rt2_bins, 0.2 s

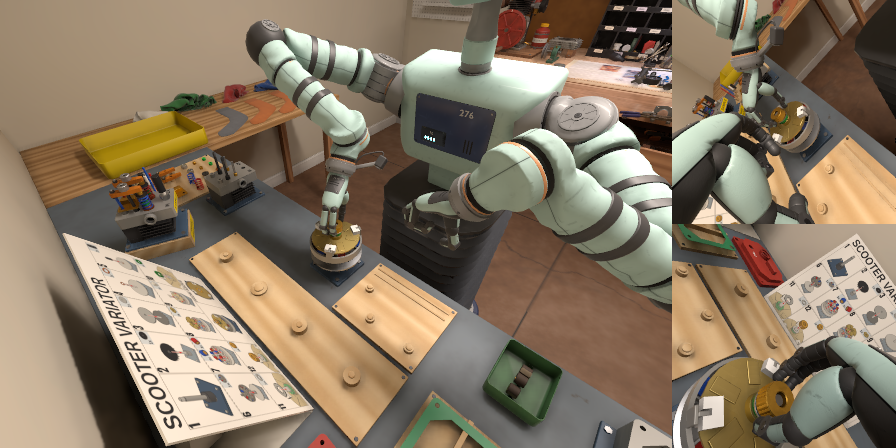R 415 -78 131, 0 -1 -100, 95 30 0, 35, tips 13 15 105, 20 63 105, 5 63 105. L 405 135 220, 0 0 -100, 0 100 0, 28, tips 13 -11 91, 13 -68 92, 5 -37 62. Base. Camera 770 292 580, -52 -54 -66, -70 71 -4

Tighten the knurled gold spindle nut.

0 128 128 128 129 127 188 161 128 129 127 128 129 128 128 129 128 128 128 128 128 128 128 166 128 128 128 128 128 128 128 128 128 128 128 128
